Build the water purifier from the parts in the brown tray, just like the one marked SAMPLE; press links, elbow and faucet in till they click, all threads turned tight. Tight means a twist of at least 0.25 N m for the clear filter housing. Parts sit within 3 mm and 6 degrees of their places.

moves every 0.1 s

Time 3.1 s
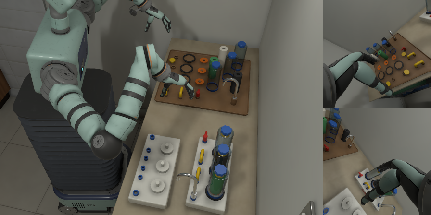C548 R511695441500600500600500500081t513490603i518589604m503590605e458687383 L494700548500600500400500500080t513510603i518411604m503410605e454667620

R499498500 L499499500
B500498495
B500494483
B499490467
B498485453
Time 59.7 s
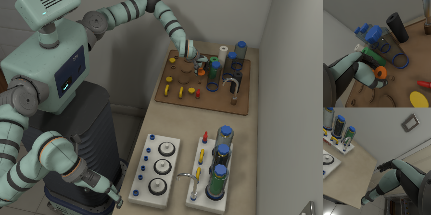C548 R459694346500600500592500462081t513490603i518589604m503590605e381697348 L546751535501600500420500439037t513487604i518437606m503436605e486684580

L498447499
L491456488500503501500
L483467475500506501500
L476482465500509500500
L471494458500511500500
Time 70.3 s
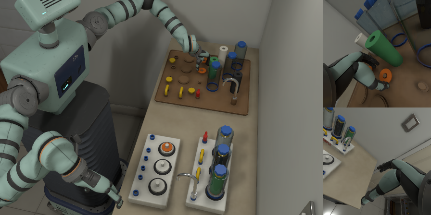C548 R459694346500600500592500462081t513490603i518589604m503590605e381697348 L551760556500600500421500439054t513494604i518428606m503427605e480684586

hold
hold
hold
L499505500
L499511500
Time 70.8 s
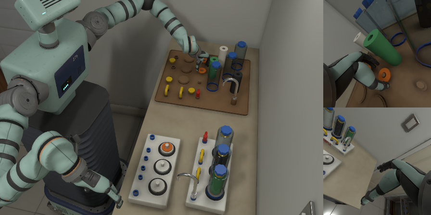C548 R459694346500600500592500462081t513490603i518589604m503590605e381697348 L551762555500600500421500439054t513494604i518428606m503427605e480685586

L499513501
L499511501
L499506500
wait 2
Lt500496500i500502500m500503500
Lt500494500i500504500m500505500
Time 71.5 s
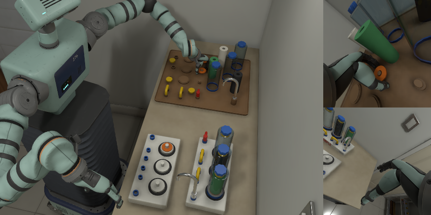C548 R459694346500600500592500462081t513490603i518589604m503590605e381697348 L551766555500600500421500439053t513494604i518428606m503427605e481688585

Lt500494500m500505500
Lt500495500i500504500m500505500
Lt500496500i500504500m500505500
Lt500496500i500505500m500505500
Lt500496500i500505500m500505500
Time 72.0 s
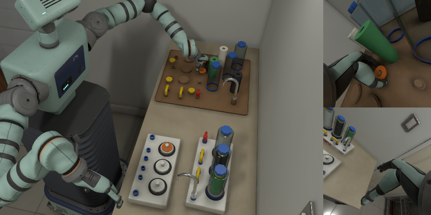C548 R459694346500600500592500462081t513490603i518589604m503590605e381697348 L551766555500600500421500439040t513487604i518434606m503434605e481688585

Lt500501500i500506500m500501500
Lt500499500i500502500
Lt500496499m500501499
L499497500t500494499i499501499m500502499
L499488500t500495500
